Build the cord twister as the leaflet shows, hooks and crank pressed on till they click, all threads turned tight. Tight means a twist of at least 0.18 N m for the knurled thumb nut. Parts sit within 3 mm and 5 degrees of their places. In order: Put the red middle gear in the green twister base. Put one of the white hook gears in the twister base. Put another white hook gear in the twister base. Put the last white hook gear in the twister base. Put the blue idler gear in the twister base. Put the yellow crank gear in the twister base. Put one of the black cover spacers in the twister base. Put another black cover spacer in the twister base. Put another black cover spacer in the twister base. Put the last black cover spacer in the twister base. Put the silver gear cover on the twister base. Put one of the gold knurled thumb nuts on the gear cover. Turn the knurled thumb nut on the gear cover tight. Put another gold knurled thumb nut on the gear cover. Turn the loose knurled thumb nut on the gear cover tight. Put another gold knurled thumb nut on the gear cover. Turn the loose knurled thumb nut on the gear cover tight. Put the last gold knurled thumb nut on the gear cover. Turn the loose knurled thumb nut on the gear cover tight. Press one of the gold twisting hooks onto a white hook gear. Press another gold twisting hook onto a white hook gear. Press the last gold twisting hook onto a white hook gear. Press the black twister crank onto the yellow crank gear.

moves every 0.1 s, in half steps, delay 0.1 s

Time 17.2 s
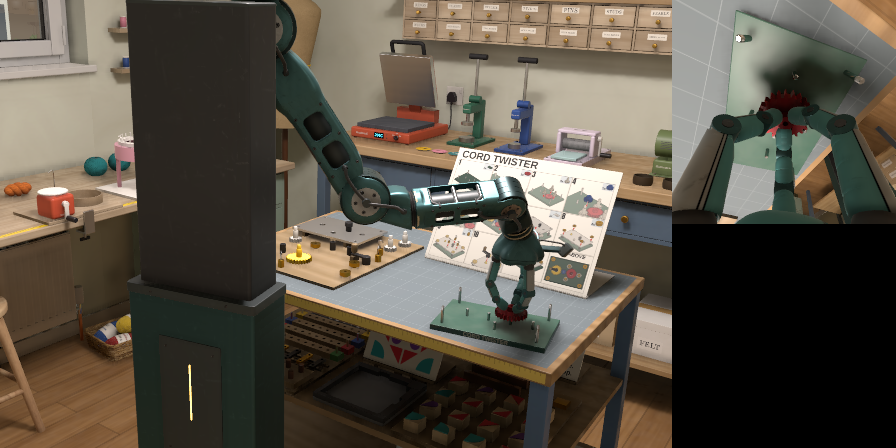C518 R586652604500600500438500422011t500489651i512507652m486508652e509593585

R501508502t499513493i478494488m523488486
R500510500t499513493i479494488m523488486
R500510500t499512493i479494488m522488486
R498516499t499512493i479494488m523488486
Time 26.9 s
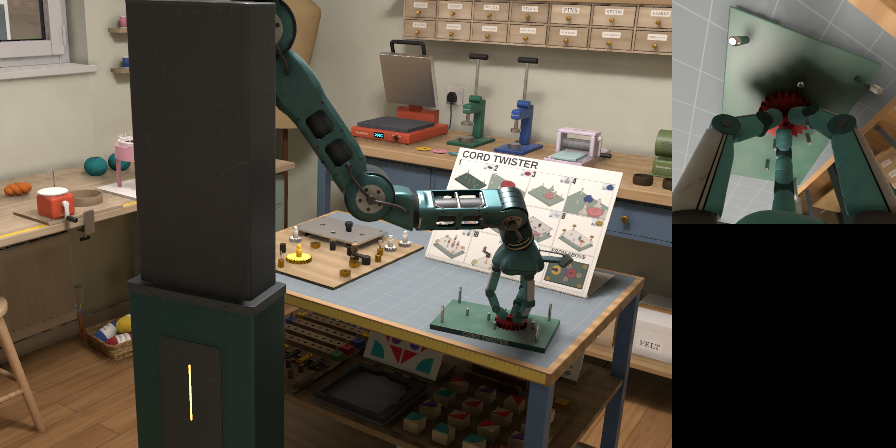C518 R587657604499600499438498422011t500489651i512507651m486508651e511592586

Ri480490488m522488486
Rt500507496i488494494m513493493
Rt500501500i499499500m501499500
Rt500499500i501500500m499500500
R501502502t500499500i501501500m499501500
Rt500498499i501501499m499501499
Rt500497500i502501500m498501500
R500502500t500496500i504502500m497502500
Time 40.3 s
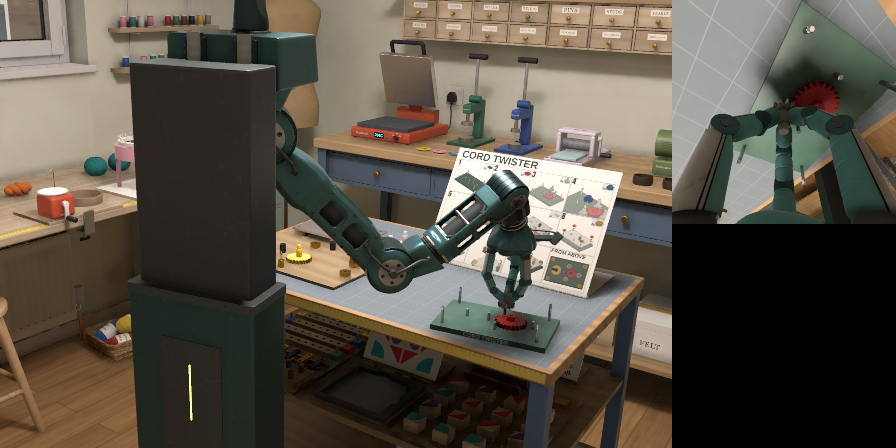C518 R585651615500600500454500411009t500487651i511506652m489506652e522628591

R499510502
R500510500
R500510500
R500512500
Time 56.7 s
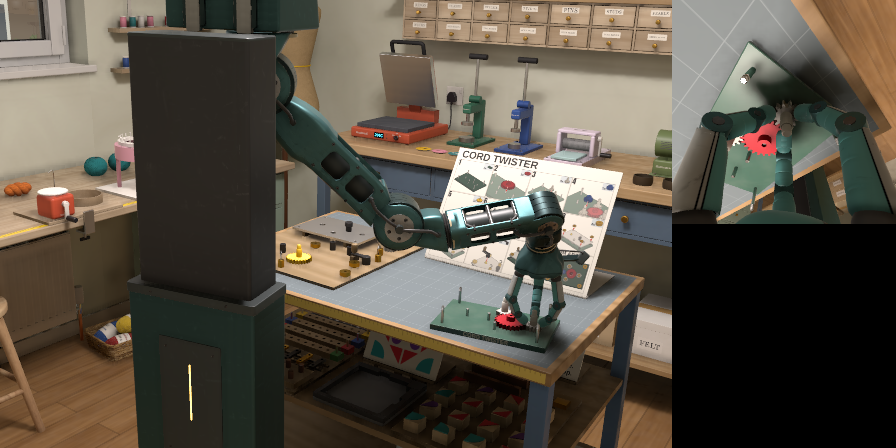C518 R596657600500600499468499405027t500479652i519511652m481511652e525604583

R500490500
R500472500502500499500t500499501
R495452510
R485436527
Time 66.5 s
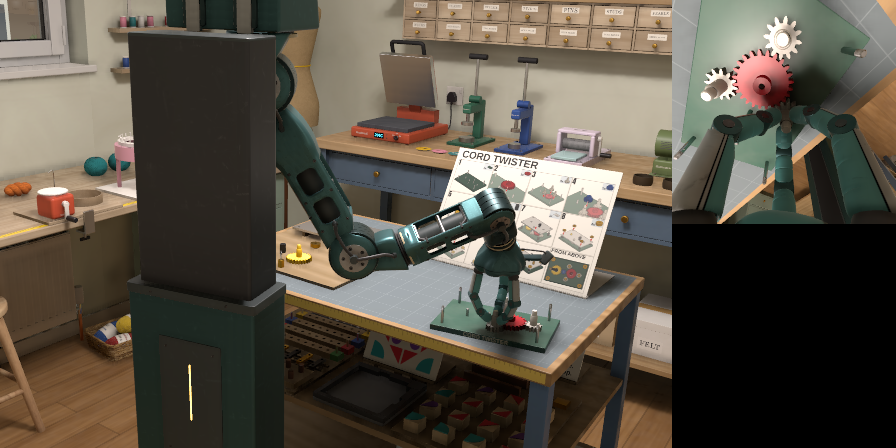C518 R576655598500600500452500412013t500487652i514508653m487508653e505618583

R492456507500498500500t500492500i505503500m495503500
R475442520501494502500
R455446539501490502500i503501500
R437464555500484500500
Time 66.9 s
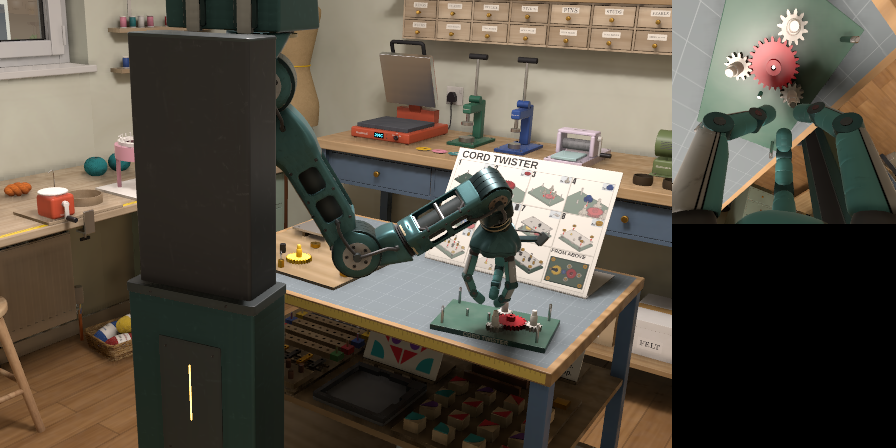C518 R571644603500600501456501410024t500480652i518511653m483510653e506618584

R424482565500480500500
R420494566501478502500
R420498566501476502500
R420500566500476500500
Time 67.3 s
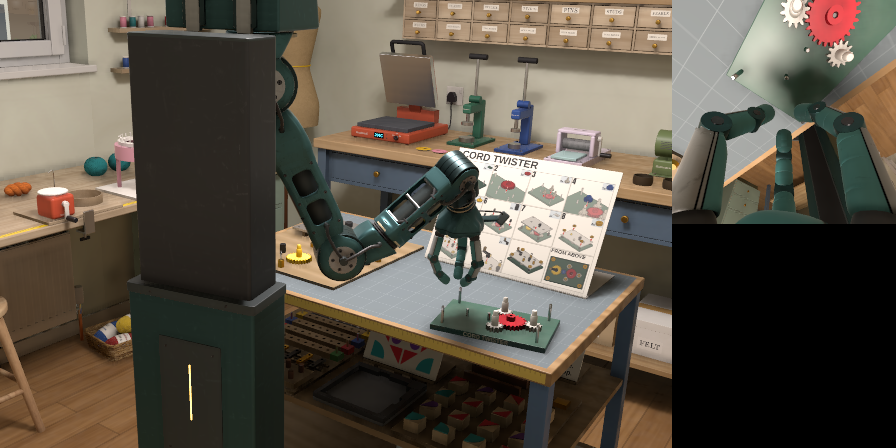C518 R554641617500600500472500404025t500479652i518511653m482510653e496622589

R422500566500474500500
R422500568501472502500
R422500568501470502500
R422500566501470502500
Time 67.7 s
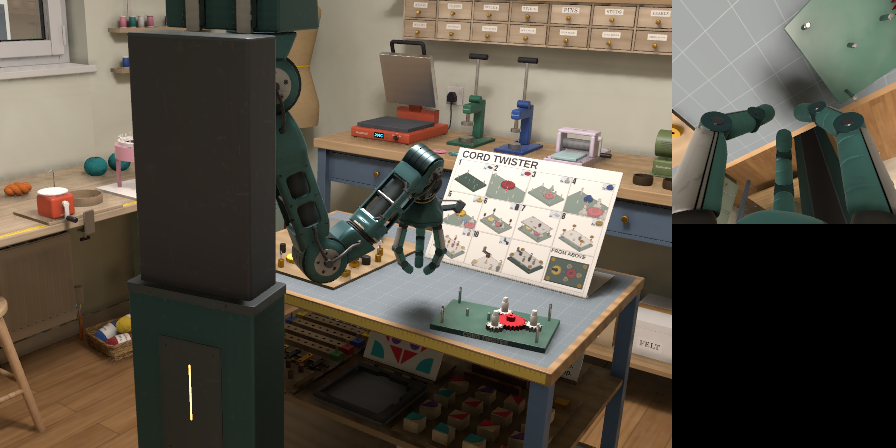C518 R536641631500600500493500400025t500479652i518511653m482510653e488625593

R422500566501470502500
R420500566501468502500
R420500568501466502500
R422500568502466501500
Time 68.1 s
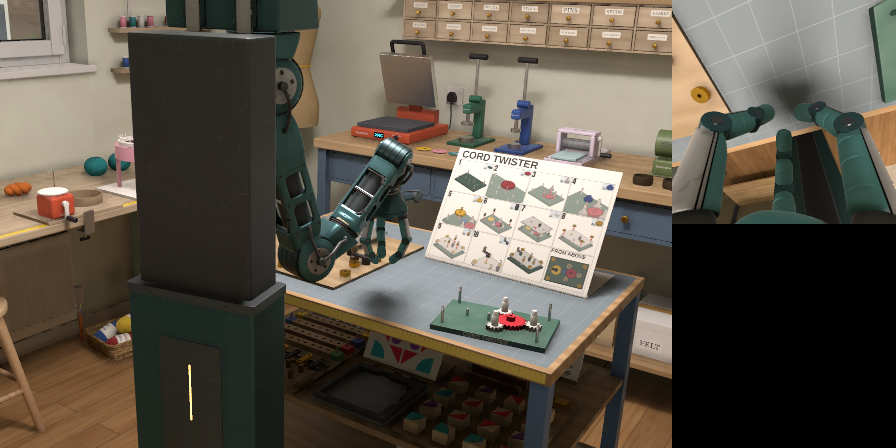C518 R518641646500600499517499401025t500479652i518511653m482510653e482625597

R422500566502468501500
R422500566501468502500
R422500568500468500500
R422500568502470499500
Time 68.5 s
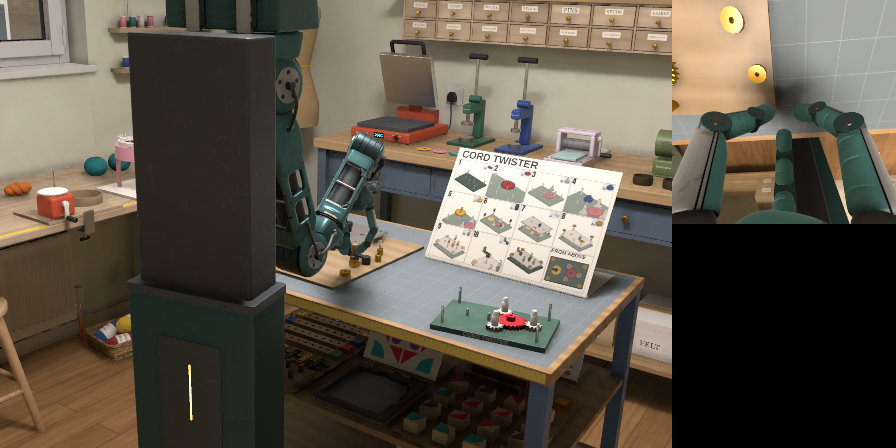C518 R503641659500600499538499408025t500479652i518511653m482510653e480625601

R422498568502472501500
R420498566501472502500
R420500566501474502500
R422500568501474502500
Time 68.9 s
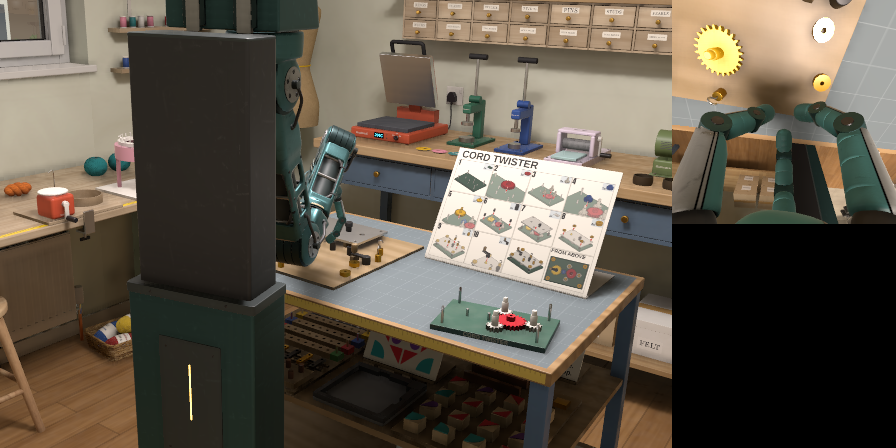C518 R485641673501600499558499418025t500479652i518511653m482510653e476623609

R422500568502476501500
R422500566502478501500
R422500566501480502500
R422502566501482502500
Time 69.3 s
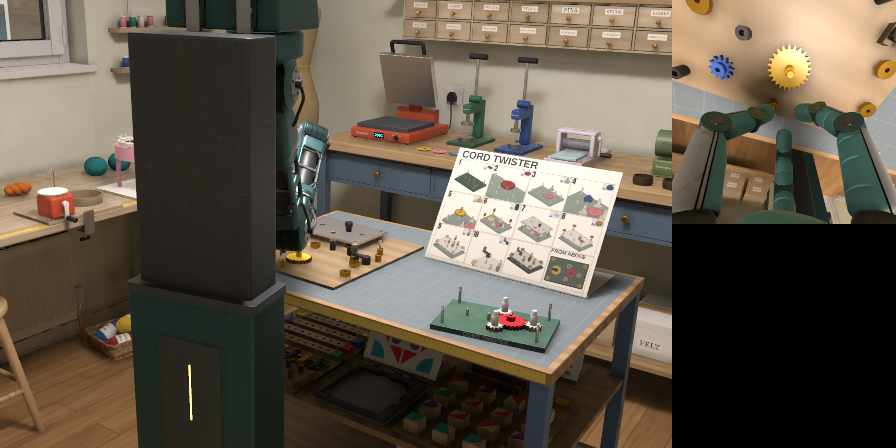C518 R468641688500600500571500430025t500479652i518511653m482510653e472620619

R428510560502484499500
R439518552502488499500
R455522539502490501500
R475524520
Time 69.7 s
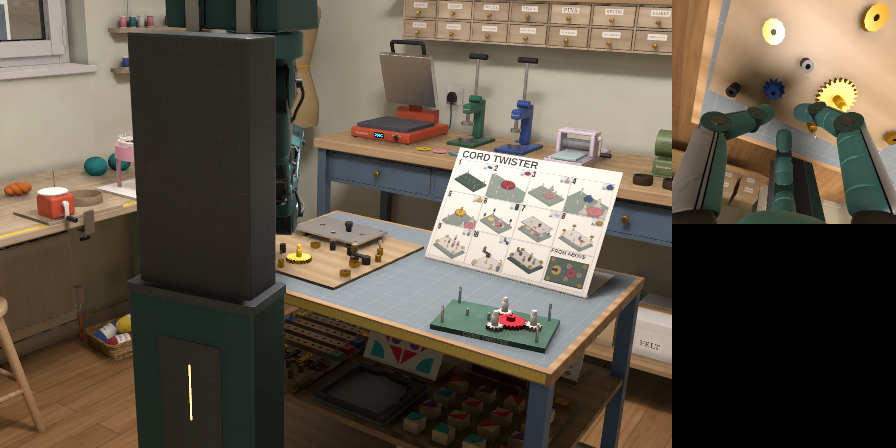C518 R452645701500600500579500439025t500479652i518511653m482510653e465614630

R490518509
R499508502
hold
R500500500500500500500
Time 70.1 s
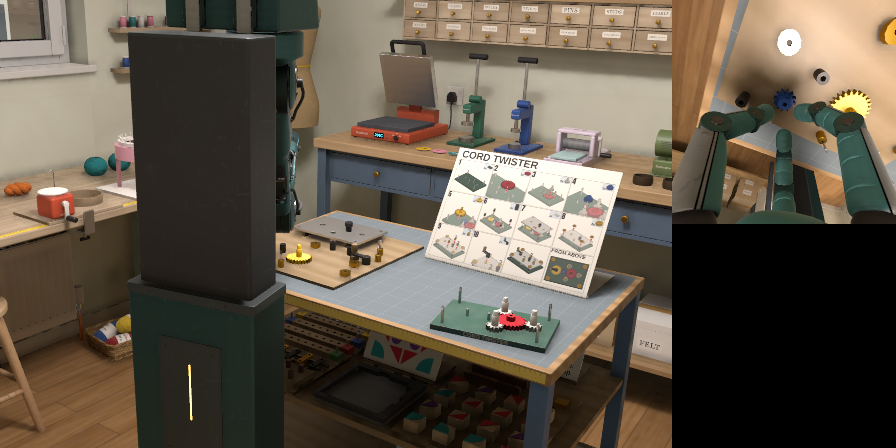C518 R451647702500600500580500439025t500479652i518511653m482510653e465614630

R500500500
R500508500
R502526499
R501538498
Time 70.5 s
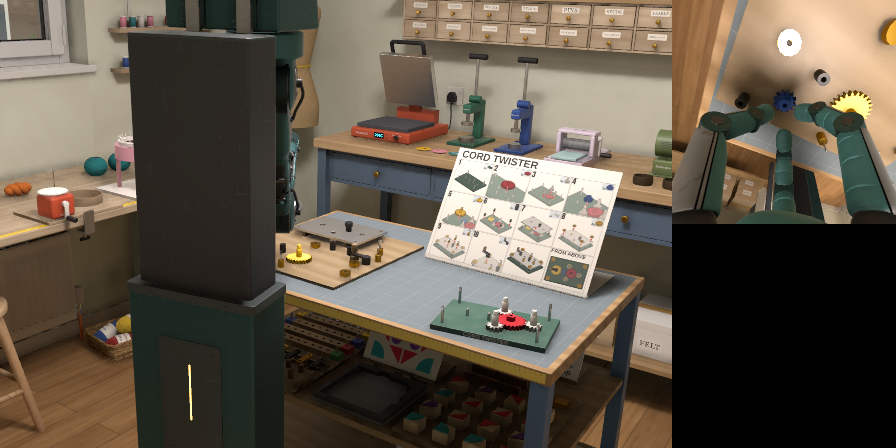C518 R451650702500600500580500439025t500479652i518511653m482510653e465614630

R501542498
R500536500
R500524500
R500514500
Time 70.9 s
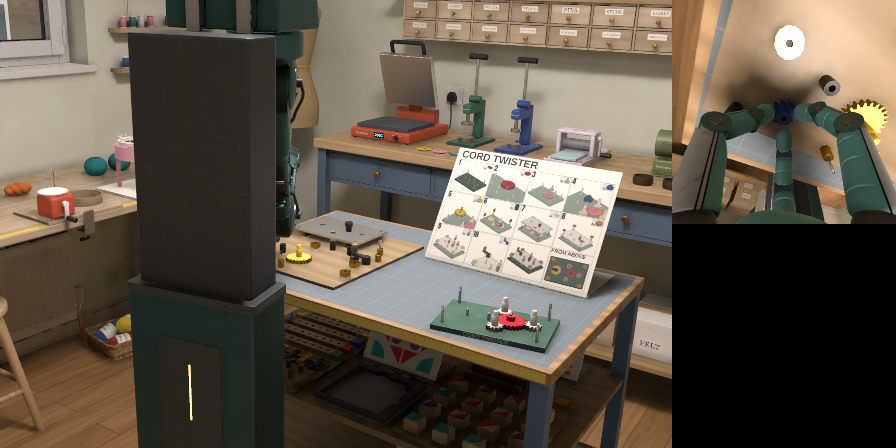C518 R451657702500600500579500439025t500479652i518511653m482510653e465616627

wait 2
R500500500
hold
Rt500505500i495497500m505497500
hold
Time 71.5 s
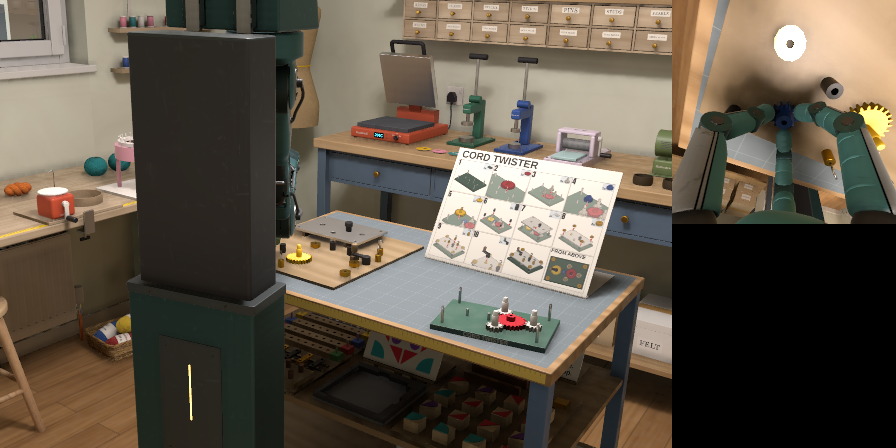C518 R451658702500600500580500439023t500480652i518510653m483510653e465616627

Rt500505500i495497500m505497500
Rt500505500i499499499m500500499
Rt500505498i492495496m508495496
Rt500505497i491495495m509495495
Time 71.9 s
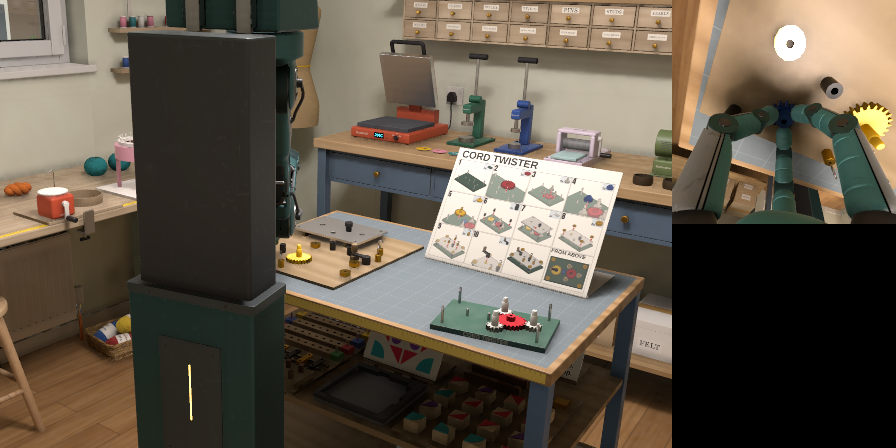C518 R451658702500600500580500439017t500485653i515509653m485509653e465616627

R500492500
R500476500t500506497i492496496m508496496
R505452496i492495496m508495496
R514430490500502500500t500507497i491494496m509494496
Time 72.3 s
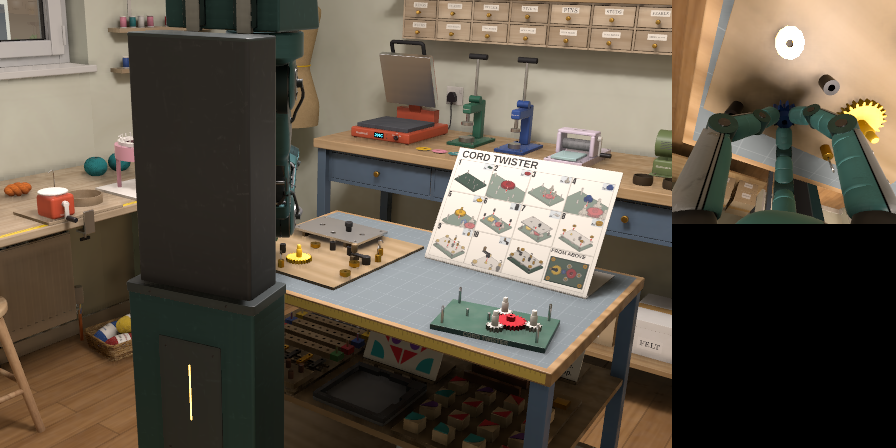C518 R451653702500600500580500439013t500486652i513508652m487507652e465615628

R532432476500506500500t500508497i489494495m511494495
R558454457498512501500t500509496i488493494m511493494
R576476441498516501500i487492493m513492493
R583488437500520500500t500510495i486491492m514492492
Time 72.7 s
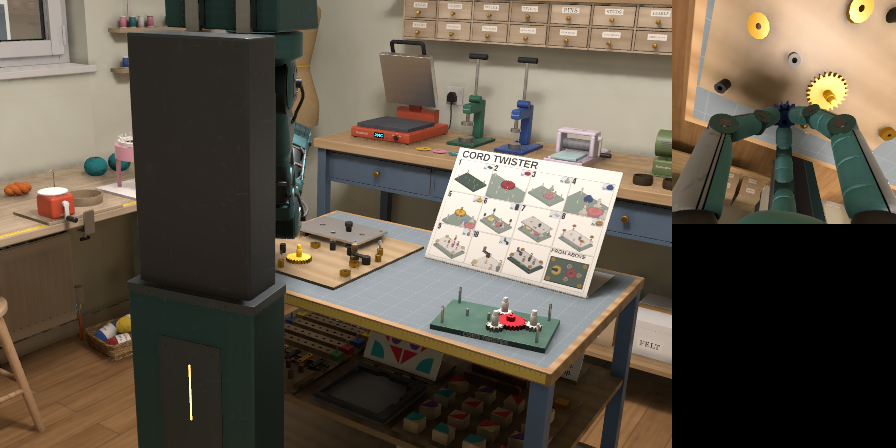C518 R462642693500600500574501433012t500486652i513507652m487507652e470617625

R581496438500520500500
R581500438498522499500t500512494i485490491m515490491
R582502439498524499500t500513493i484490490m516490490
R582502439498524499500i483489489m517489489
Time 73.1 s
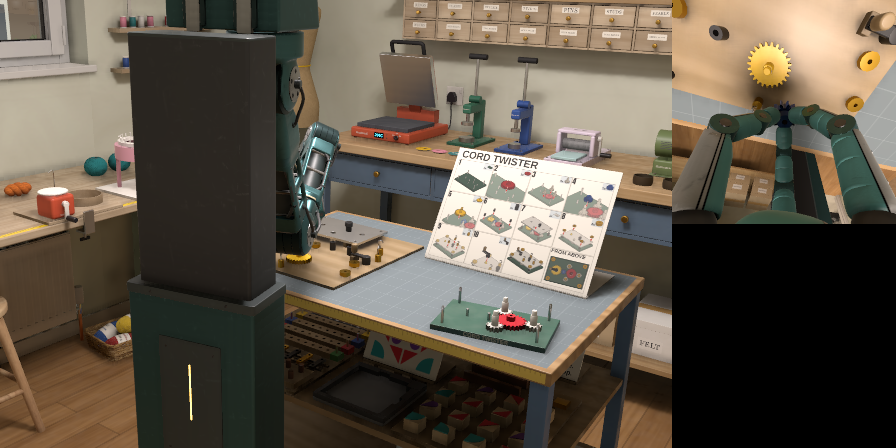C518 R481641680500600501562501421012t500486652i513507652m488507652e475622614

R583500437500526500500t500514493i482488489m518489489
R583500437500528500500
R581500438498528499500t500513493i482488489m518489489
R581500438498528499500i482488489m518489489
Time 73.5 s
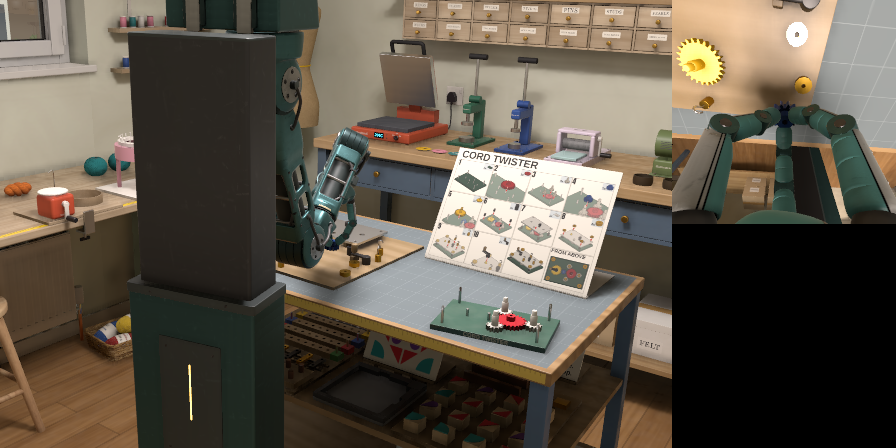C518 R499641666499600501544501410012t500486652i513507652m488507652e480624606

R582500439499530498500i482488488m518489489
R582502439499532498500i482488488m518489489
R581500438498532499500i482488488m518489489
R581500438498530499500i482488489m518489489
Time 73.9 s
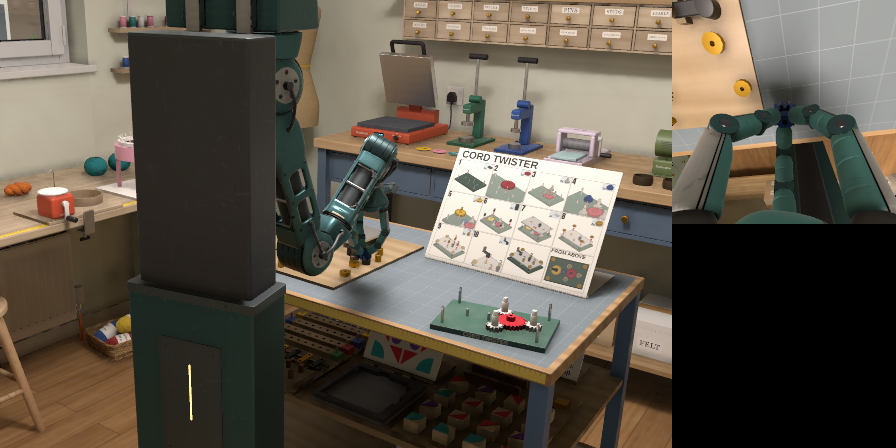C518 R515641654499600501525501403012t500486652i512507652m488507652e482625601

R584500439499530498500i482488489m518489489
R584500439500532500500i482488488m517488489
R581500438500530500500i482488488m517488489
R581500438498528499500i482488488m517488489
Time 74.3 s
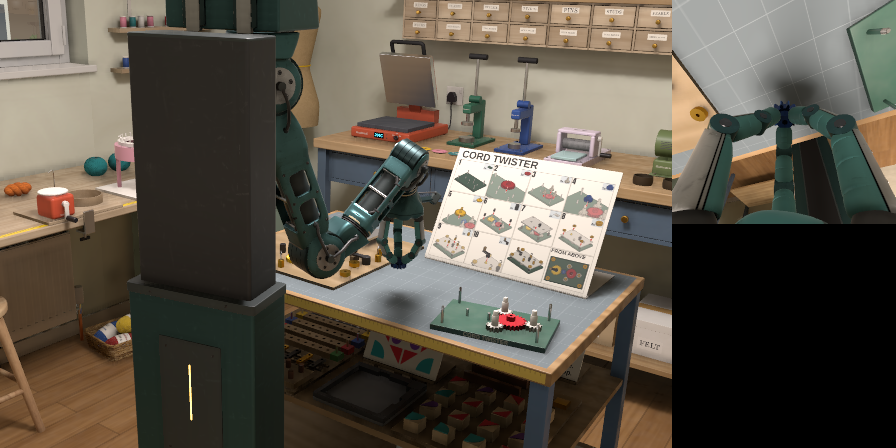C518 R536641639499600501499501400012t500486652i512507652m488507652e490624596

R581500438498528499500i483488488m517488489
R581500438499528498500i483488488m517488489
R582500439499526498500i483488489m517488489
R582500439499524498500i483488489m517488489
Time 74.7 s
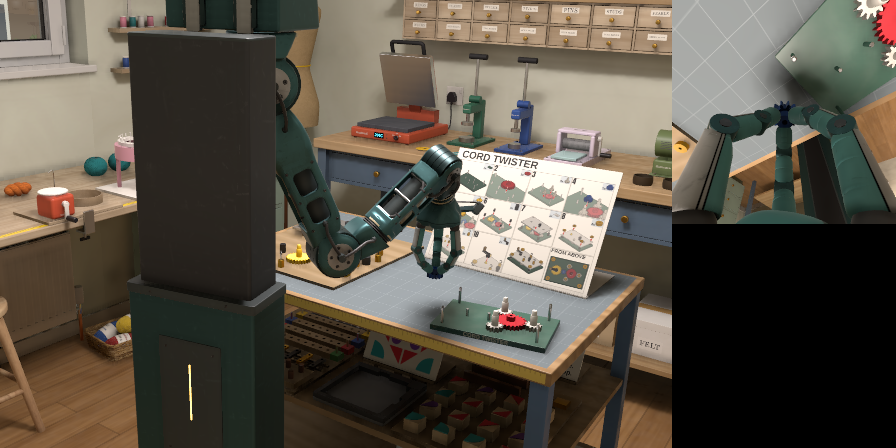C518 R552642627499600500480500402011t500486652i512507652m488507652e496622593

R581504438499522498500i483488489m517488489
R581508438499520498500i483487489m517488489
R572520447500518500500i483487489m517488489
R554534458498512501500i483487488m517488488
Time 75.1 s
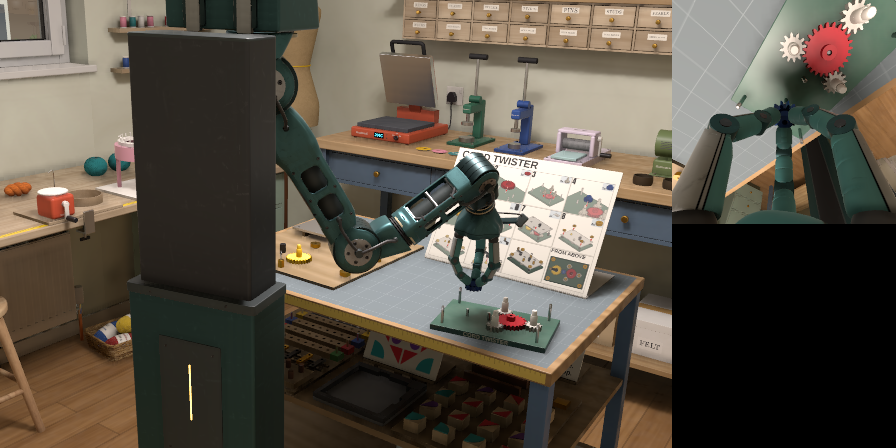C518 R572644612499600501463500407011t500486652i512507652m488507652e508617588

R532540474498508499500i483487488m517488488
R512536490i483487488m517488488
R500524500i483487488m517488489
R499510502i483487488m517488489
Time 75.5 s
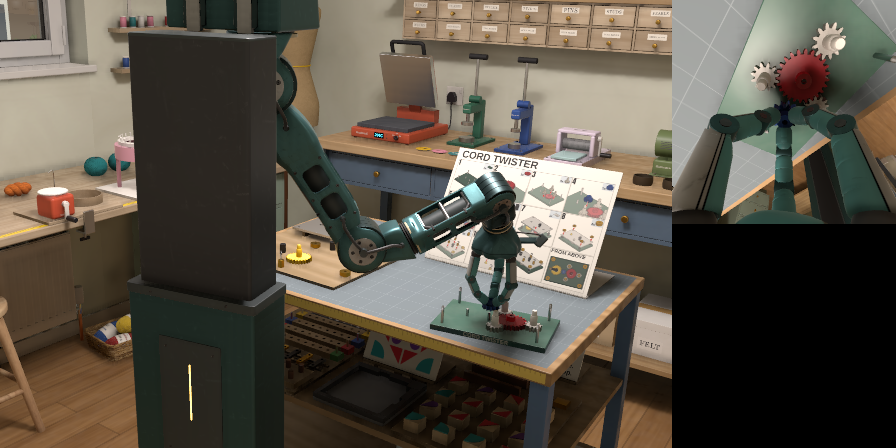C518 R576651609499600500459500409011t500486652i512507652m488507652e508617587

Ri483487488m517488489
Ri483487488m517488489
Ri483487488m517488489
R498500501i483487488m517488489
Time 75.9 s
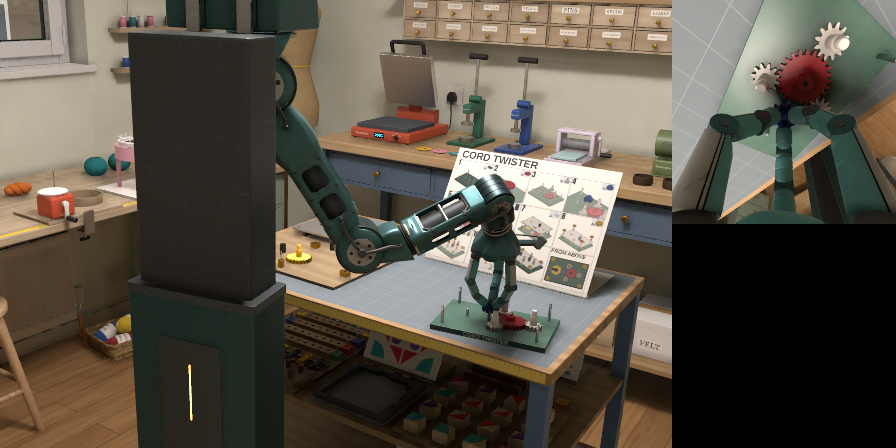C518 R576652609500600500459500409011t500486652i512507652m488507652e508617587

R499502502500502500500i483487488m517488489
R499506502i483486488m517488489
R498510501i483486488m517487489
R500512500i483486488m517487489
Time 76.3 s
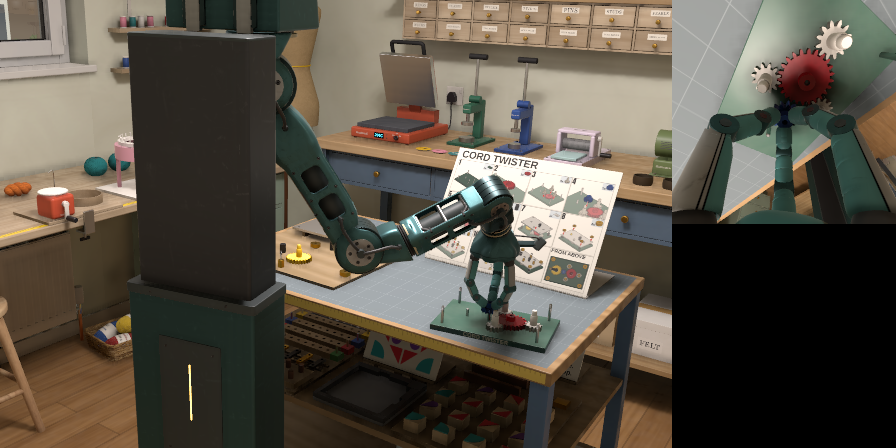C518 R576653609500600500459500409011t500486652i512507652m488507652e507617587

R500512500i483486488m517487489
R500510500i483486488m517487488
R500510500i483486488m517487488
R500512500i483486488m517487488
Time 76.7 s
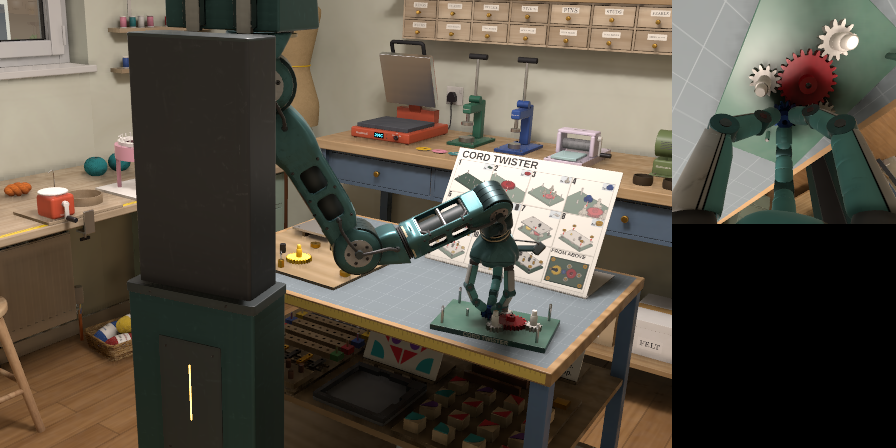C518 R576655609500600500459500409011t500486652i512507652m488507652e506618587

R500512500i483486488m517487488
R500510500i483486488m517487488
R500506500i484486488m517487488
Ri484486489m517487489
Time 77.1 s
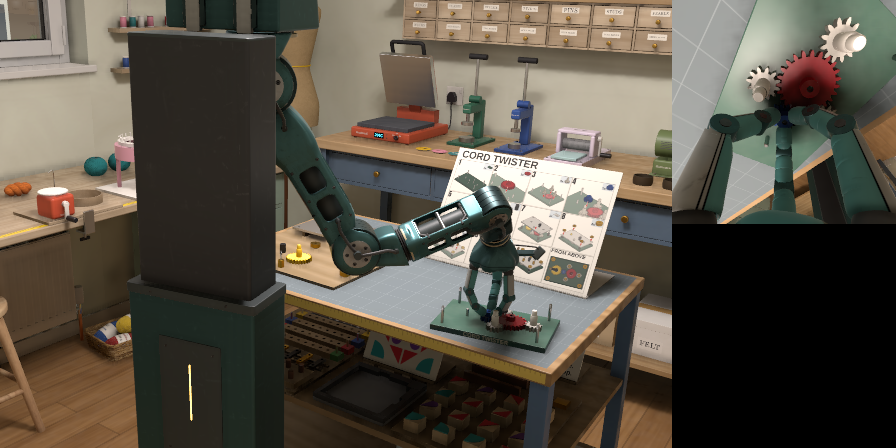C518 R576657609500600500459500409011t500486652i512507652m488507652e506618587

Ri484486489m517487489
Ri484486489m517487489
Rt500510495i487489492m513490492
Rt500503499i496496498m505496498
Rt500499500i501500500m499500500
Rt500499500i501501500
Rt500498500i501501500m498501500
Rt500498500i502501500m498501500
Rt500495500i505503500m495503500
Ri506503501m494503501
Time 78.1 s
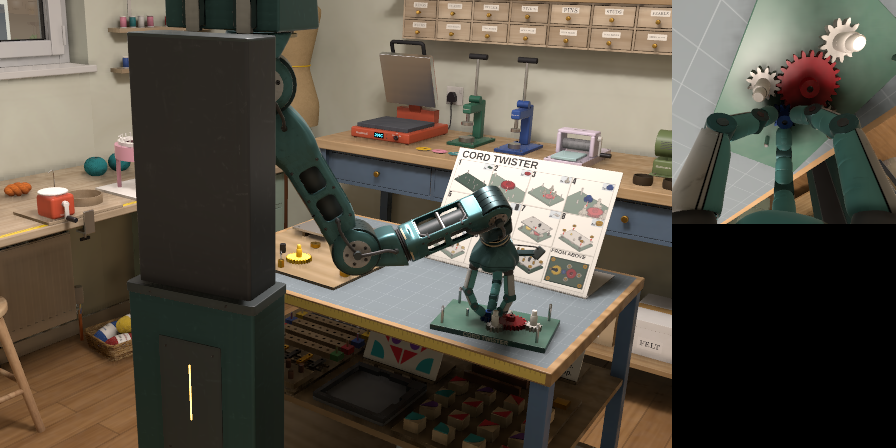C518 R576657609500600500459500409018t500482652i515509652m485508652e506618587

Rt500496500i506503501m494504501
hold
R500498500i505503501m499501500
R499482498i505503502
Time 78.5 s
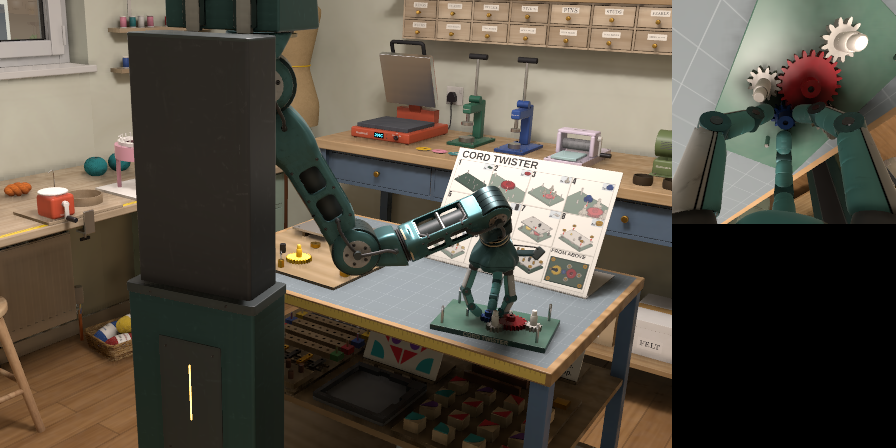C518 R576657609500600500459500409027t500478652i518510652m480512652e506618587

R498464501m501499500
R486444515502496499500i499500500
R468432531502492499500
R446444548500488500500
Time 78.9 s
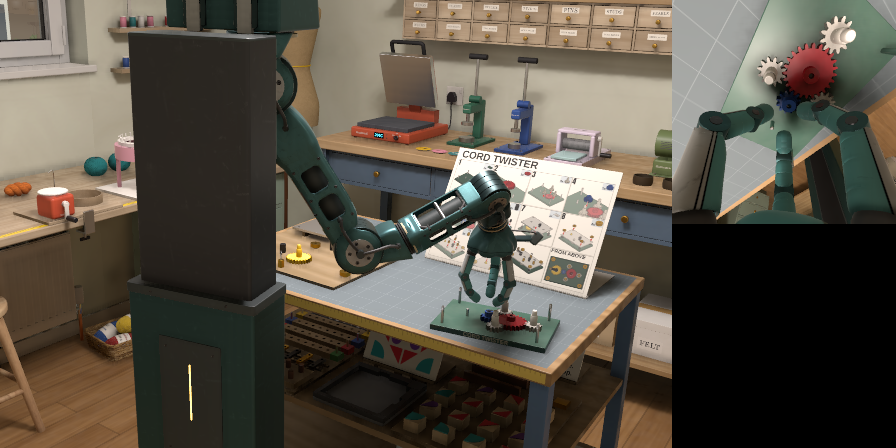C518 R573646612500600501461501408029t500478652i521512653m481511652e507617588

R427468562498482501500i498499500
R420486568500478500500
R421494570501476502500
R420498568501476502500
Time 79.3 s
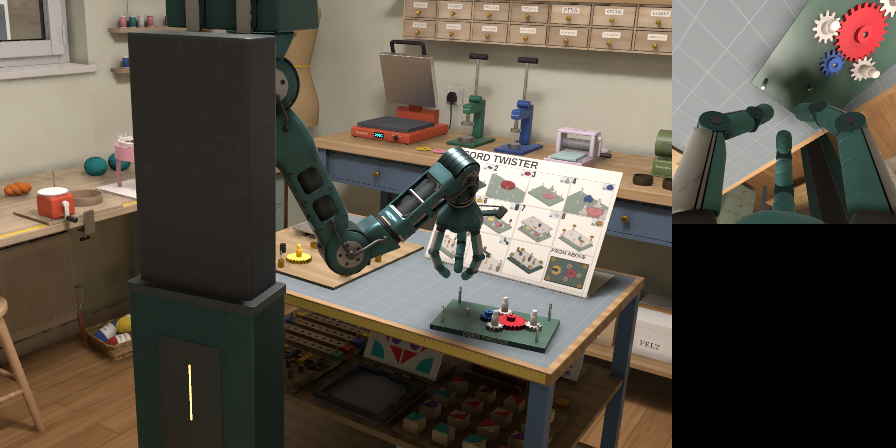C518 R556641626501600500476500403027t500478652i519511653m481511652e499621593

R419500569501474502500
R419500571501472502500
R419500571501472502500
R419500571501472502500
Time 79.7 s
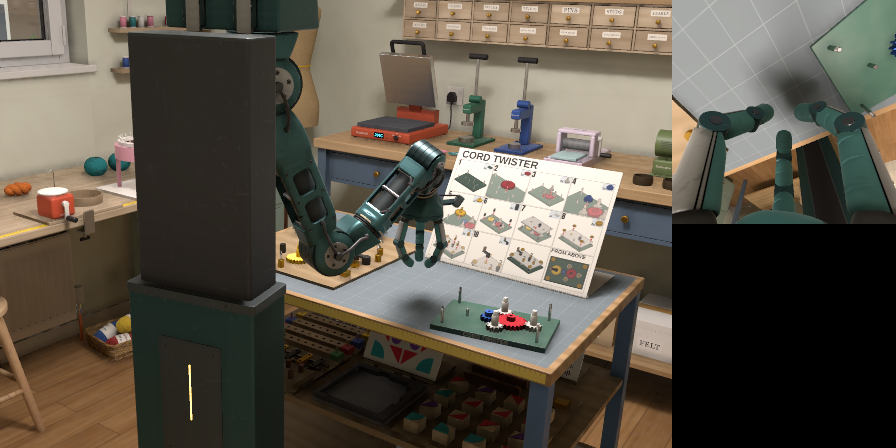C518 R537641642500600500497500400027t500478652i519511653m481511652e491623598

R421500570500472500500
R420500568500470500500
R420500568502470501500
R419500571502470501500
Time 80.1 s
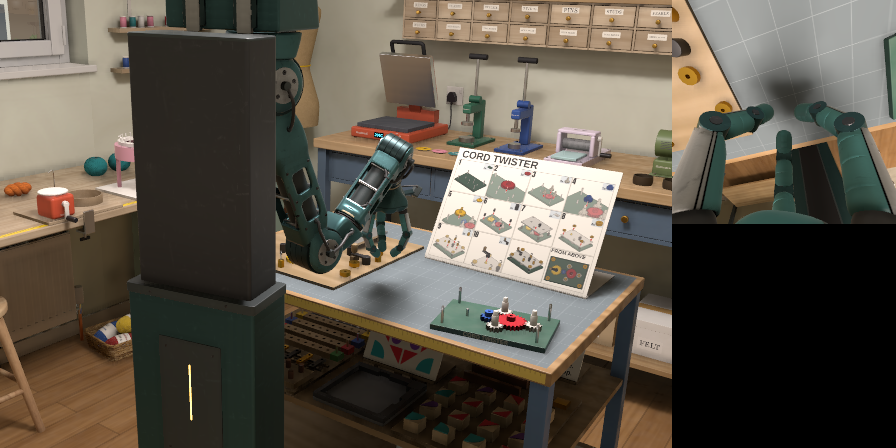C518 R520641657501600500519500402027t500478652i519511653m481511652e485623603

R419500571501470502500
R421500570501472502500
R420500568501474502500
R419500569502474501500
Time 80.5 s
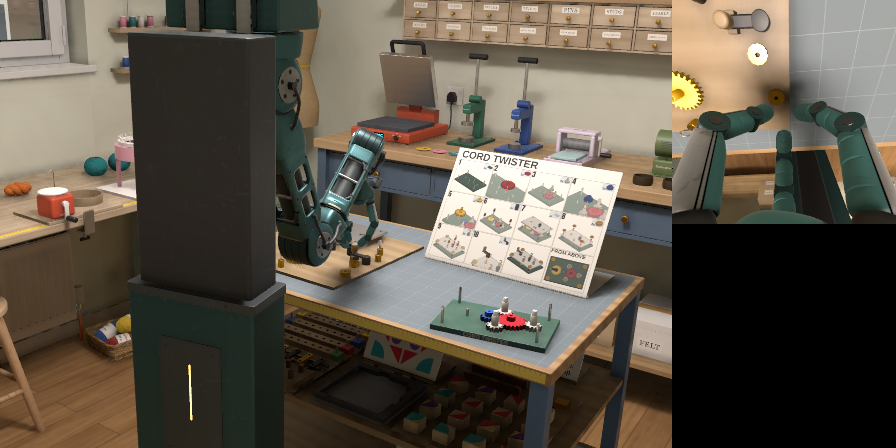C518 R502641672500600499540499408027t500478652i519511653m481511652e481622610

R419500571502474501500
R421502570500476500500
R422506568500478500500
R431512561502480501500
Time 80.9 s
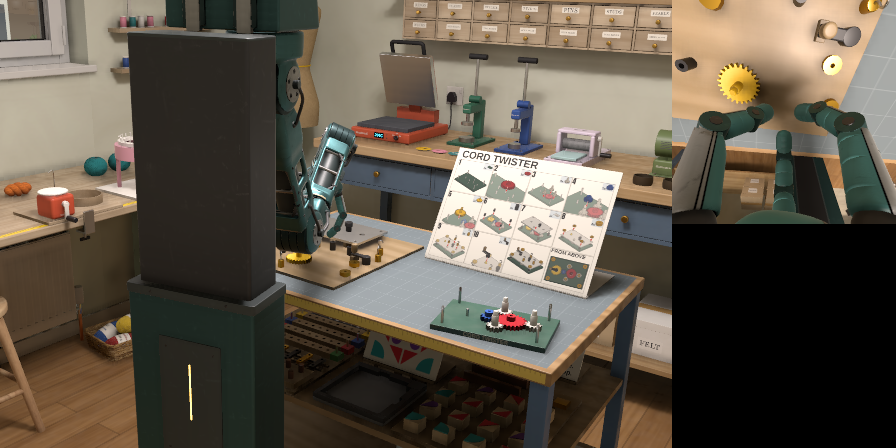C518 R484642687501600499556499417027t500478652i519511653m481511652e477619620

R442520549502484501500
R464524532
R484522515502496501500
R495514504
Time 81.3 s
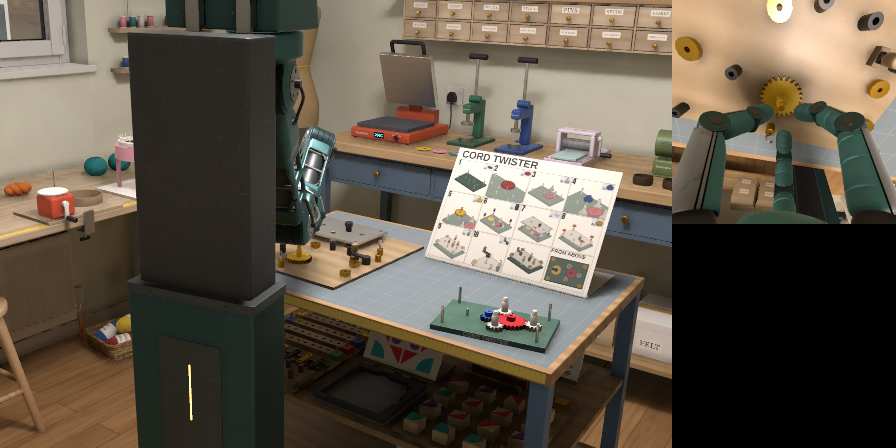C518 R475647695500600500563500422027t500478652i519511653m481511652e474618623

R498506501500500500500
hold
hold
R502514499t500503500i497498500m502499500
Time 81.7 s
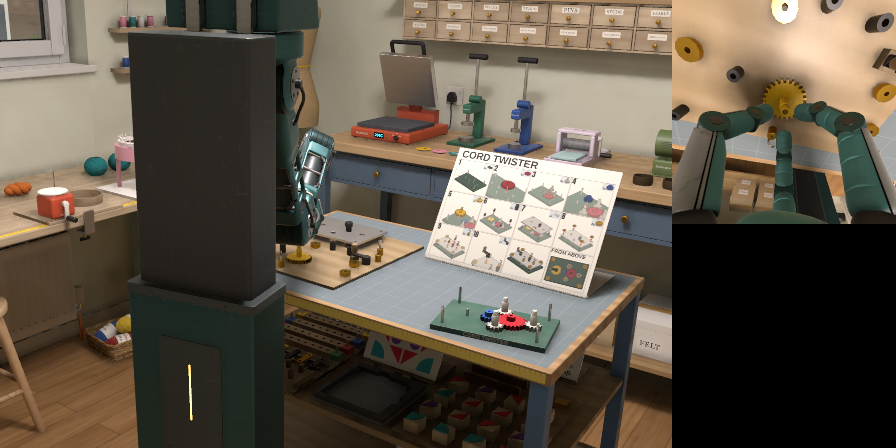C518 R474647695500600500563500422027t500478652i519511653m481511652e473618623

R502528499t500505500i495497500m504498500
R502536499m504498500
R502536499t500505500i495497500m504497500
R502528499t500505500i495497500m504497500
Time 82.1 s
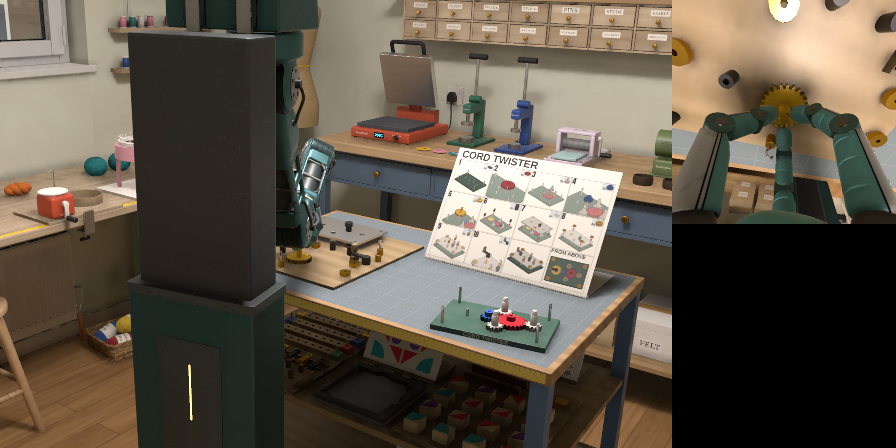C518 R475655695500600500563500422017t500484652i514508653m485509653e473619621

R500516500t500505500i495497500m504497500
R500506500t500505500i495497500m505497500
Rt500502499i496498498m503498498
R500502500t500506497i490494494m509495495
Rt500511493i485491489m515492490
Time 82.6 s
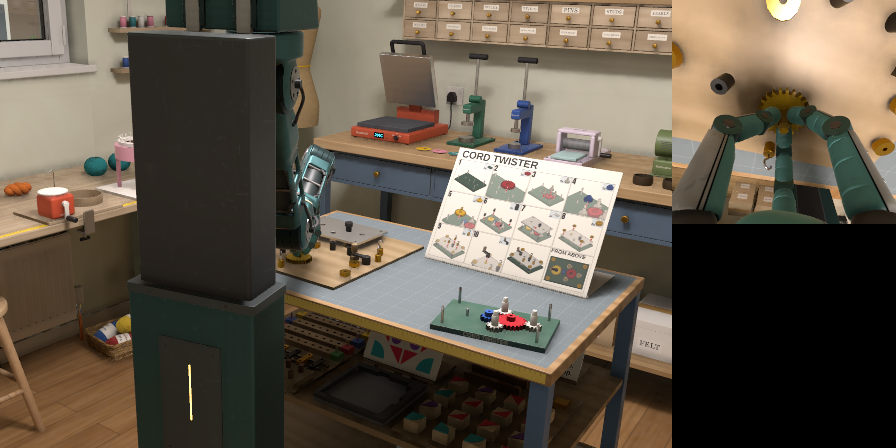C518 R475657695500600500563500422011t500487653i511506653m487507653e473619620

Rt500513493i483490489m516491490
hold
R500490500i484491490
R500474500t500511494
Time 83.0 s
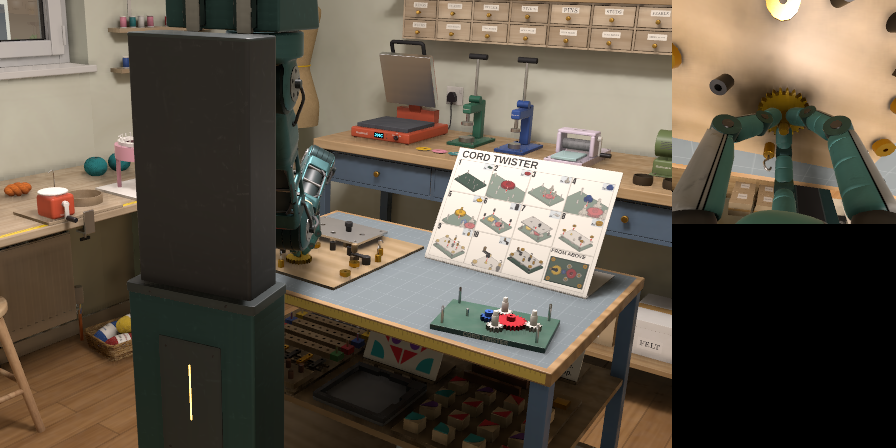C518 R475657695500600500563500422008t500488652i510506652m488507652e473619620

R505452496
R513434488500504500500
R531438472500510500500
R556458450500518500500
